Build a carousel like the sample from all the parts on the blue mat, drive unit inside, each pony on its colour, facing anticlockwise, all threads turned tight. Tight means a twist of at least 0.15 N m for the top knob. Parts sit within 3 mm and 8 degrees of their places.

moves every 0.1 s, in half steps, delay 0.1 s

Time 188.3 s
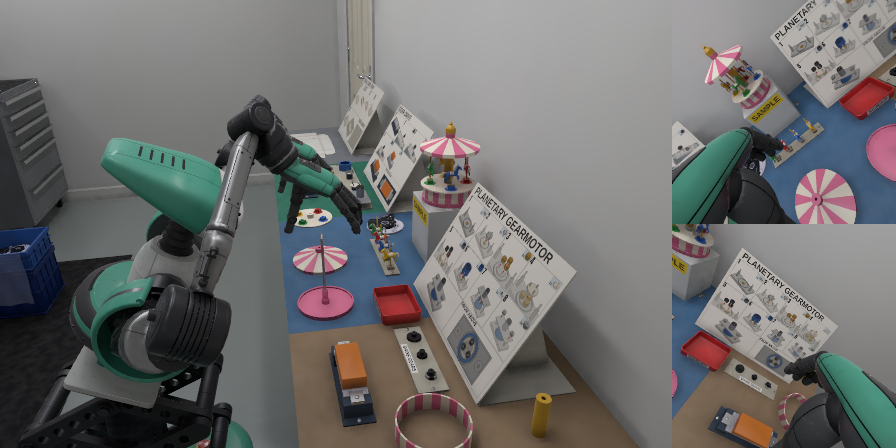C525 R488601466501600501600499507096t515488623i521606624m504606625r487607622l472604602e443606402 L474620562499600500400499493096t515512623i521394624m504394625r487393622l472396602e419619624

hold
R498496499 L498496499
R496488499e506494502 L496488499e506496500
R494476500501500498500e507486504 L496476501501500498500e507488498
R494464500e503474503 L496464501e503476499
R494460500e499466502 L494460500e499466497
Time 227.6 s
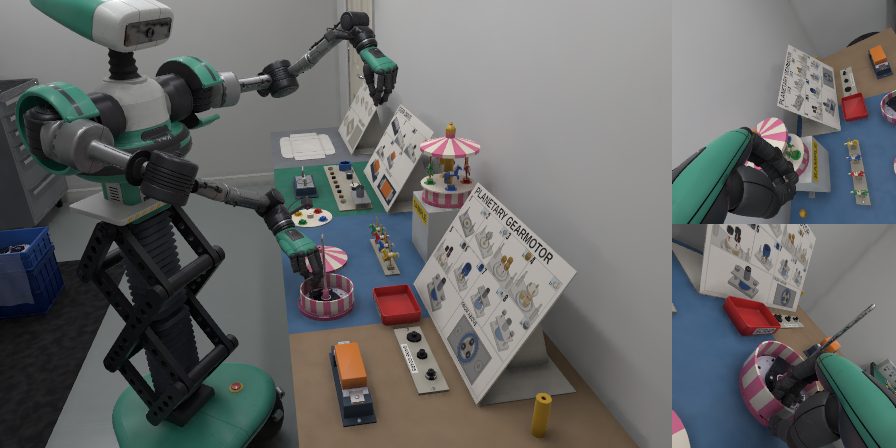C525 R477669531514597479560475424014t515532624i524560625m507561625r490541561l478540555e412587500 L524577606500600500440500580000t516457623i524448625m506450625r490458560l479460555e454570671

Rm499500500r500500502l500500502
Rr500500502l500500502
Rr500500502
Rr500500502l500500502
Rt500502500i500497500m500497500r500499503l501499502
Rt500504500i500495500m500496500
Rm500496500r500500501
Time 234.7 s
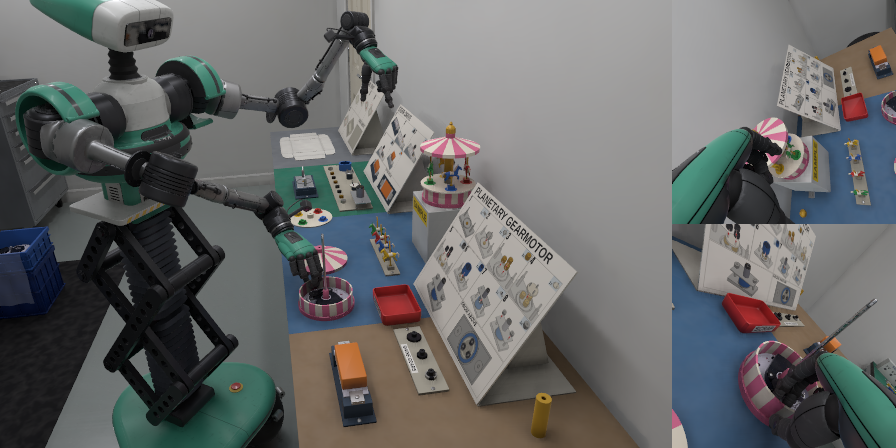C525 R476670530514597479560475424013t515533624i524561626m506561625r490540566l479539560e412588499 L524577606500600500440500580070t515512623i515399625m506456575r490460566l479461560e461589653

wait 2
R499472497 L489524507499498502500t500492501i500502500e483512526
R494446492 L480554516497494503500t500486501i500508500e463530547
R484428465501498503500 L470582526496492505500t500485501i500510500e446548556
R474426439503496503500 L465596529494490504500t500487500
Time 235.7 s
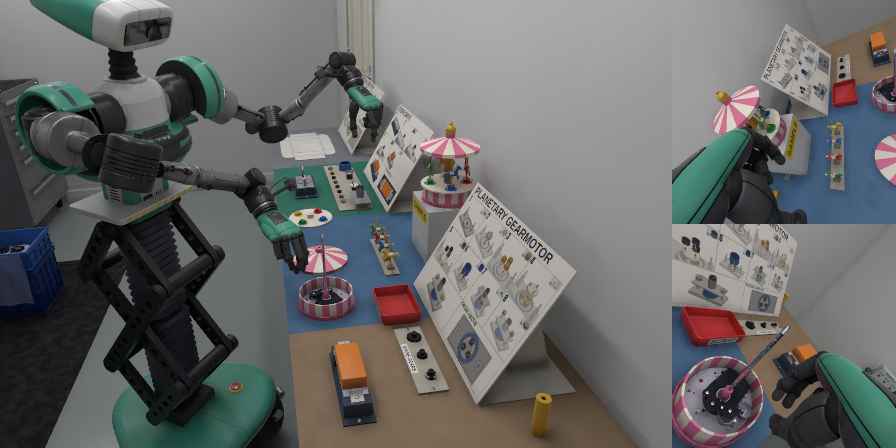C525 R466644509512598484564480426013t515533624i524561626m506561625r490540566l479539560e399569475 L511611616493600493431501572029t515483624i515421626m506456575r490460566l479461560e440608668

R461430409503498505500 L454604537493488508500t500497500i500504500m500500499
R461432409501498503500 L449600538491484510500t500502500i500502500m500500499
R459434408502498501500 L445596539490482511500t500502500i500501500m501500500
R459436408501498503500 L440592541488480511500t501494499i501509499m500500499r500500499l500500499
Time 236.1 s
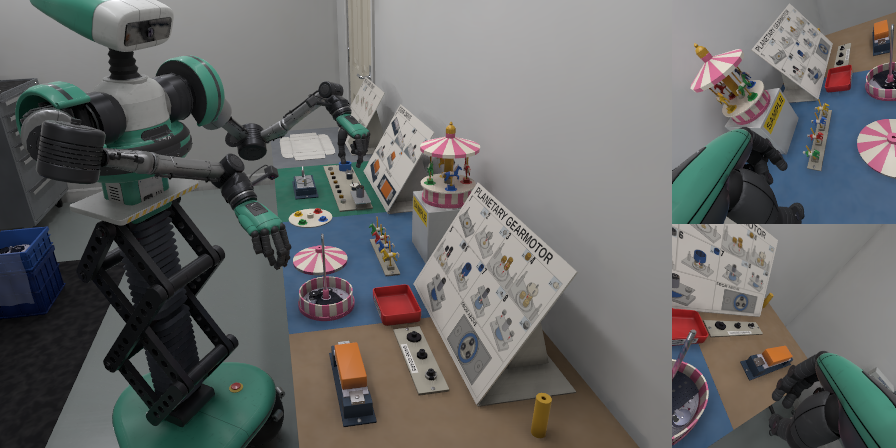C525 R459632493512598486566482427013t515533624i524561626m506561625r490540566l479539560e380560461 L502629623489598485424501565027t515482624i515425626m506456574r490460566l479461560e420622668

R459434408501498503500 L435588544487480513500t500498500i500502500m500500501r499500500l500499500
R461434409501498503500 L432586547485478512500t500495499i500505499m499500500l500499500
R460430411503498503500 L431580551485478512500t499501500i499497500m500500501r500500501l500500501
R461428413503496505500 L427576554485478512500e399522469
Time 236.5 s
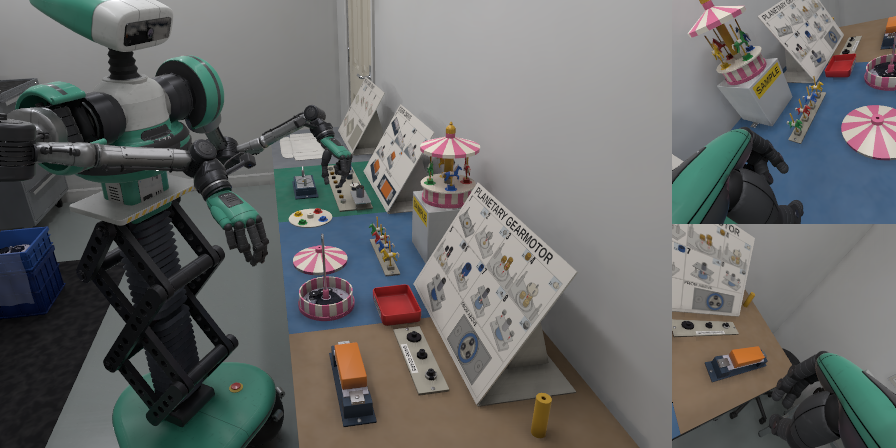C525 R450618474510599487567484428013t515533624i524561626m506561625r490540566l479539560e358556454 L488647632485595473415501552019t515478624i516430625m506457574r490460566l479460560e398629663

R463426414504494506500 L426570560486480510500t500502501
R463426414506494506500 L427566560487482508500
R465420415506492506500 L440552554489486507500e431492486
R464420419506490506500 L455536542492490506500e447480508
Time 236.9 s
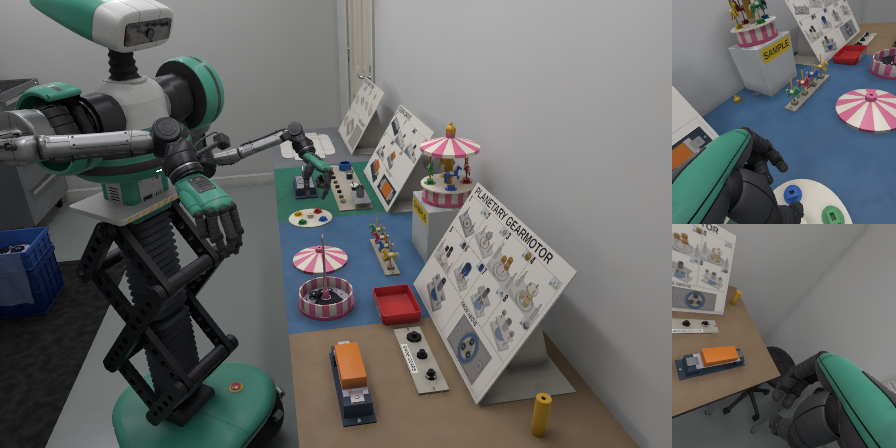C525 R443603457507599492571489431013t515533624i524561626m506561625r490540566l479539560e340557453 L473660643484591462409500540023t515480625i515427625m506456574r490460566l479461560e380630658

R466420419506490506500 L475518523497494503500e470480515
R466420419506492506500
R466420417506492508500
R468424420506492508500 L501500498
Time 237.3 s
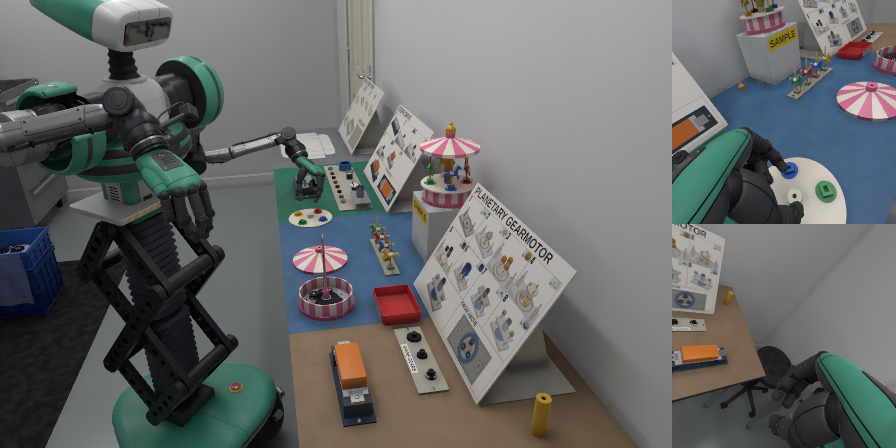C525 R435587440503600497576496435013t515533624i524561626m506561625r490540566l479539560e332557454 L470662646484590460407500538023t515480625i515427625m506456574r490460566l479461560e376628660

R473436434506492506500
R480450453505494504500
R487472475501496503500
hold
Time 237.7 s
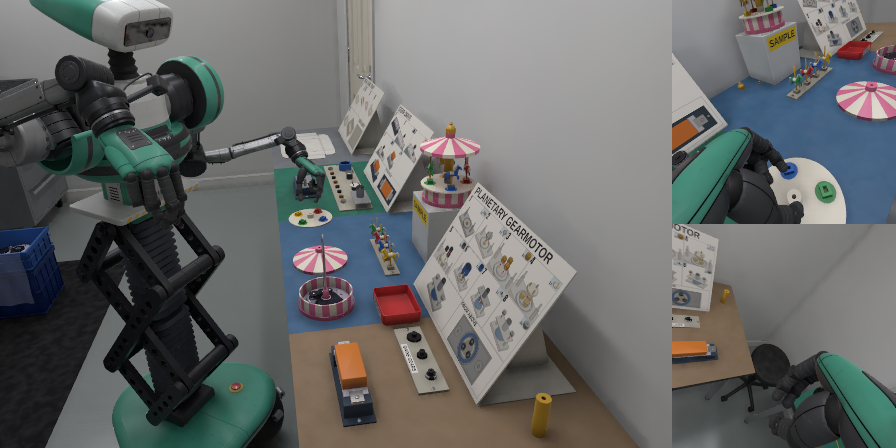C525 R430576430500600500579500439013t515533624i524561626m506561625r490540566l479539560e332556454 L470662646483590460407500538023t515480625i515427625m506456574r490460566l479461560e376628659

hold
hold
L501518498
L501536496
L501548498
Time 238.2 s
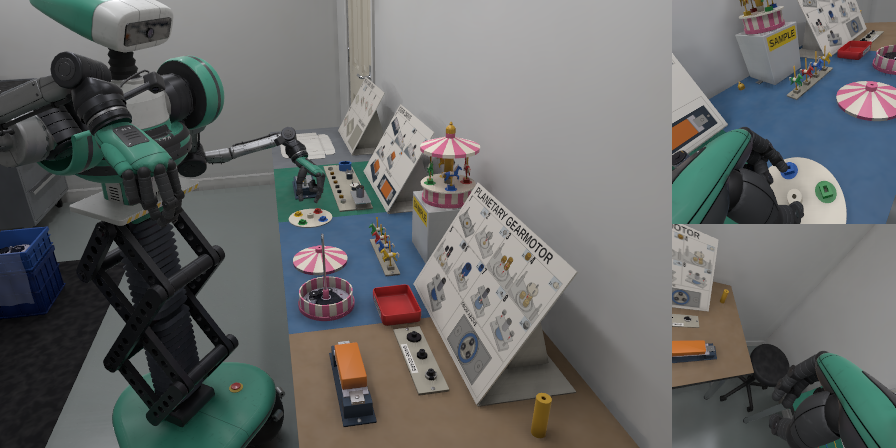C525 R430576430500600500579500439013t515533624i524561626m506561625r490540566l479539560e332556455 L470665646483590460408500538023t515480625i515427625m506456574r490460566l479461560e376628659

L500550500e499498502
L500542500e498492512
L500530500500500500500e498492514
L500516500e497496508
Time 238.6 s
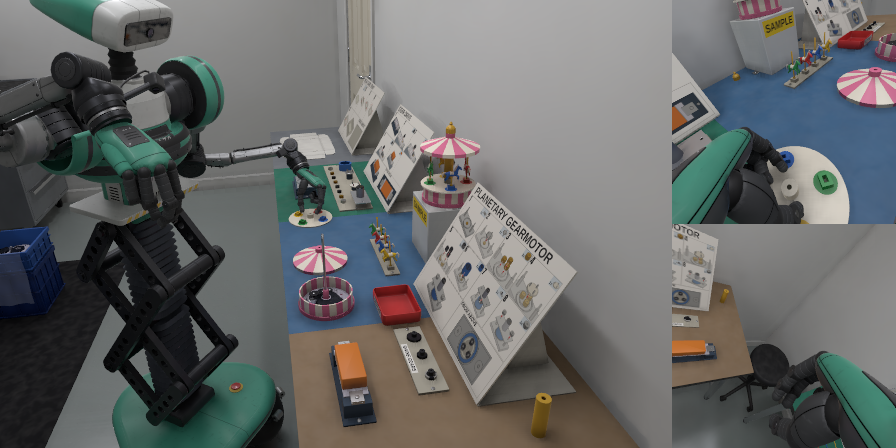C525 R430576430500600500579500439013t515533624i524561626m506561625r490540566l479539560e332556454 L470674646483590460408499538023t515480625i515427625m506456574r490460566l479461560e376628660

hold
hold
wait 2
Lt500496500i500502500
Lt500494500i500504500
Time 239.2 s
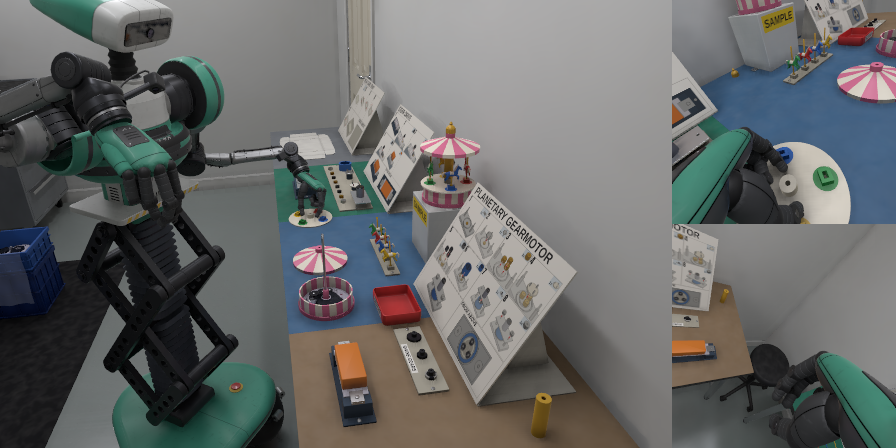C525 R430576430500600500579500439013t515533624i524561626m506561625r490540566l479539560e332556454 L470675646483590460407500538022t515479625i515428625m506456574r490460566l479461560e376627660

Lt500494500
Lt500494500i500504500
Lt500495500i500504500
Lt500495500i500504500
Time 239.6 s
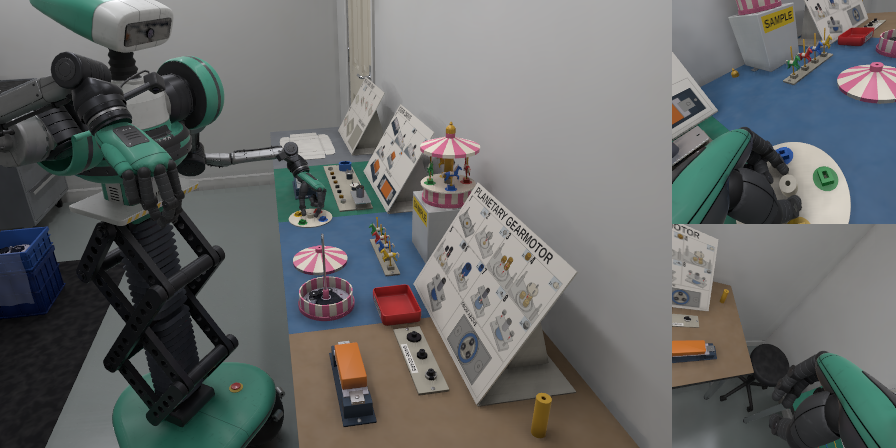C525 R430576430500600500579500439013t515533624i524561626m506561625r490540566l479539560e332556454 L470675646483590460407500538012t515471625i515432625m506457574r490460566l479461560e376627660

Lt500495500i500504500
Lt500495500i500504500
Lt500499500i499500500
Lt500493497i501506498m500500499r500500499l500500499
Lt501487495i502512496m500500497r500500497l501500497
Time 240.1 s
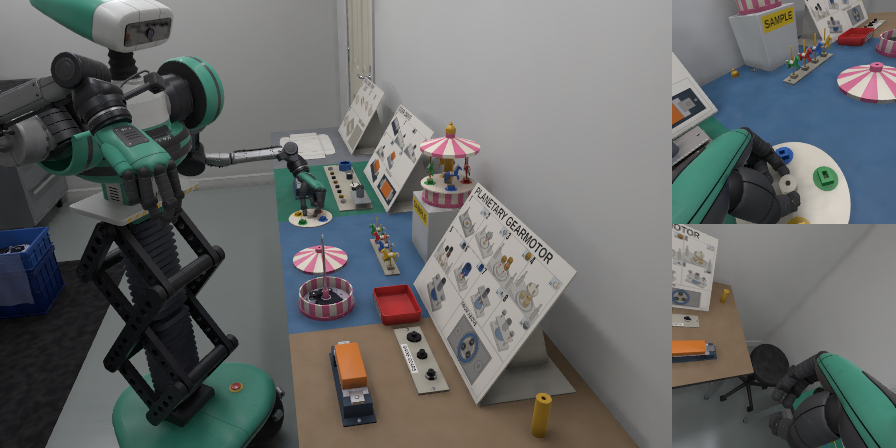C525 R430576430500600500579500439013t515533624i524561626m506561625r490540566l479539560e332556454 L470675646483590460407500538008t515468625i515435625m506456574r490460566l478461560e376627660

Lt501483494i503517495
Lm500500497r500500497l501499497
Lm500500497r500500497l501500497
Lt502484495m500500497r500500497
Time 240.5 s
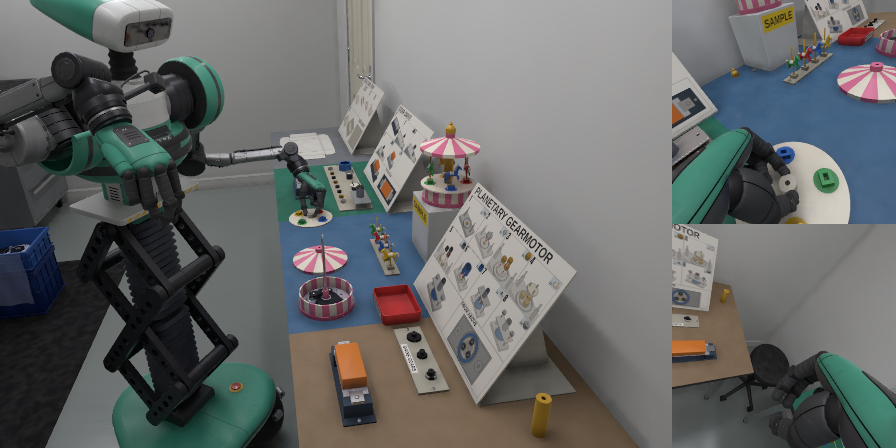C525 R430576430500600500579500439013t515533624i524561626m506561625r490540566l479539560e332556454 L470675646483590460407500538006t515467624i516436625m507456570r490460562l479460556e376627660

Li502515495m500500497r500500497l500500498
hold
L500494500m500500497r500499497l500500498
L500478500
L503456497m500500497l500499498
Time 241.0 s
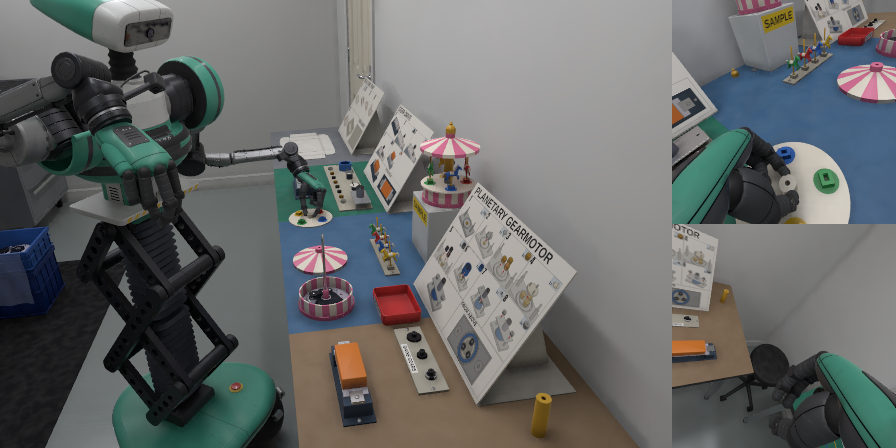C525 R430576430500600500579500439013t515533624i524561626m506561625r490540566l479539560e332556454 L470674646483590460408500538006t515467624i516436625m507456566r491460559l479460553e376627661

L515432480
L526414460t503484495m500499498r499499499
L537408445
R501500498 L542408436m500499499l500499499
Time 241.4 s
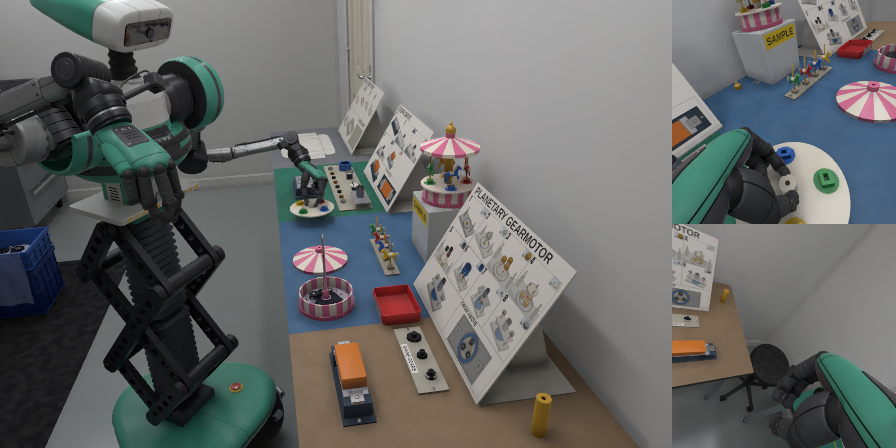C525 R430576430500600500579500439013t515533624i524561626m506561625r490540566l479539560e332556454 L474660640483590460408500538006t515467624i516436625m507456564r490459557l479459552e380626664

L545410435498498499500r500499499
L543410434
L542414432
L539420427
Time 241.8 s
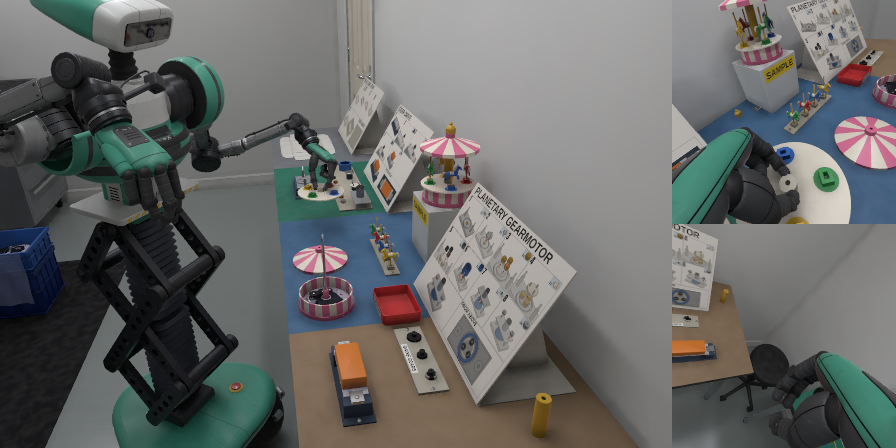C525 R430576430500600500579500439013t515533624i524561626m506561625r490540566l479539560e332556454 L484639625483590460407500537007t516467624i516436625m507455563r490458556l478458551e393626668

L536432421
L532442416500498500500
L526452408
L520462401
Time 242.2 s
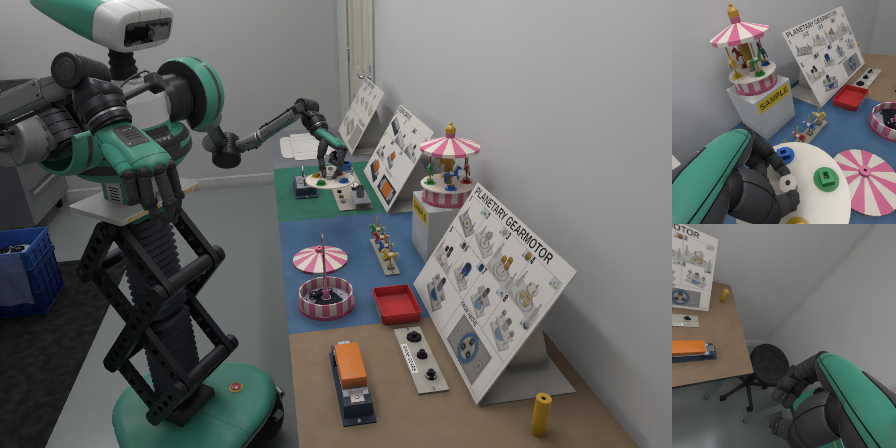C525 R430576430500600500579500439013t515533624i524561626m506561625r490540566l479539560e332556454 L490628610483590460407499537007t516467624i516436625m507455563r490458556l478458551e410624669

L516474394499498497500e571496477
L514482389e568500466
L511488384498498499500
L512490382498498499500
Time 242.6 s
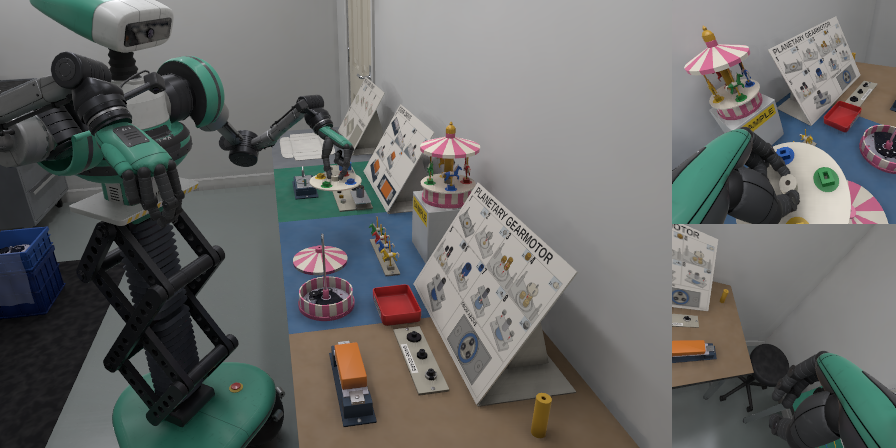C525 R430576430500600500579500439013t515533624i524561626m506561625r490540566l479539560e332556454 L494623588484590460407499536007t516467624i516436625m507455563r490458556l478458551e425623663

L512494380498498499500
L514494380498498499500
L516496381498496499500
L518496382
